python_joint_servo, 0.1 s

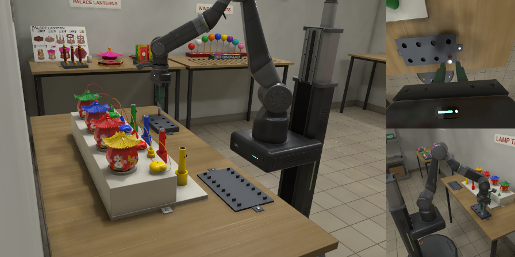R joints 28 31 90 0 59 -27, 440 -277 87, 0 0 -100, -2 -100 0, 24. Torso joints 365. Base. Camera 977 972 460, -46 -82 -34, -88 48 5
arm.servo_j([0.493, 0.545, 1.564, 0.004, 1.028, -0.474])
arm.gripper.move(0.024)
torso.move(0.365)
base.move(0.000, 0.000, 0.000)

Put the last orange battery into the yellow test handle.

arm.servo_j([0.491, 0.545, 1.564, 0.002, 1.027, -0.472])
